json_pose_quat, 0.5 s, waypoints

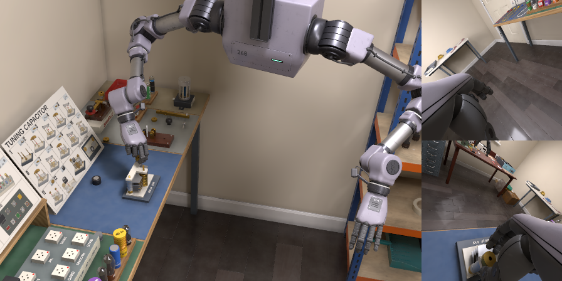R 281 -361 104, 0 0 -100, 52 85 0, 30, tips 15 25 124, 23 70 125, 5 69 125, -11 40 66, -27 37 60. L 328 449 126, 0 0 -100, -100 0 0, 96, tips 15 12 123, 26 -105 124, 5 -106 125, -16 -106 122, -40 -102 103. Base. Camera 1492 469 1158, -76 -34 -56, -43 90 4
{"right": {"position": [0.281, -0.361, 0.104], "rotation": [0.000, 0.272, 0.962, 0.000], "gripper": 0.030, "thumb": [0.015, 0.025, 0.124], "index": [0.023, 0.070, 0.125], "middle": [0.005, 0.069, 0.125], "ring": [-0.011, 0.040, 0.066], "little": [-0.027, 0.037, 0.060]}, "left": {"position": [0.328, 0.449, 0.126], "rotation": [0.000, -0.707, 0.707, 0.000], "gripper": 0.096, "thumb": [0.015, 0.012, 0.123], "index": [0.026, -0.105, 0.124], "middle": [0.005, -0.106, 0.125], "ring": [-0.016, -0.106, 0.122], "little": [-0.040, -0.102, 0.103]}, "base": [0.000, 0.000, 0.000]}

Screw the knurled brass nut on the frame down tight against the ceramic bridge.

{"right": {"position": [0.280, -0.360, 0.103], "rotation": [-0.001, 0.273, 0.962, 0.000], "gripper": 0.018, "thumb": [0.015, 0.028, 0.124], "index": [0.022, 0.063, 0.125], "middle": [0.005, 0.061, 0.125]}}
